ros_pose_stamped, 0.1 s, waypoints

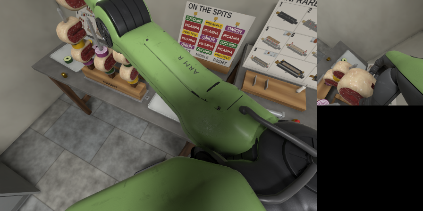R 714 17 478, 13 -20 -97, 84 55 0, 47, tips 15 15 124, 21 77 125, 3 77 125, -12 77 121. Base. Camera 112 -27 654, 45 -20 -87, -40 -92 0
pose: {position: {x: 0.7139, y: 0.0170, z: 0.4785}, orientation: {x: 0.471, y: 0.874, z: -0.058, w: 0.104}}
gripper: {position: 0.0475}
thumb: {thumb_x: 0.0150, thumb_y: 0.0148, thumb_z: 0.1244}
index: {index_x: 0.0210, index_y: 0.0775, index_z: 0.1251}
middle: {middle_x: 0.0034, middle_y: 0.0770, middle_z: 0.1252}
ring: {ring_x: -0.0115, ring_y: 0.0769, ring_z: 0.1212}
base: {forward: 0.0000, left: 0.0000, turn_left: 0.000}

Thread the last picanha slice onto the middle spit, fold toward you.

pose: {position: {x: 0.7126, y: 0.0174, z: 0.4800}, orientation: {x: 0.474, y: 0.873, z: -0.058, w: 0.102}}
gripper: {position: 0.0329}
thumb: {thumb_x: 0.0147, thumb_y: 0.0270, thumb_z: 0.1230}
index: {index_x: 0.0208, index_y: 0.0701, index_z: 0.1241}
middle: {middle_x: 0.0034, middle_y: 0.0722, middle_z: 0.1239}
ring: {ring_x: -0.0122, ring_y: 0.0767, ring_z: 0.1218}
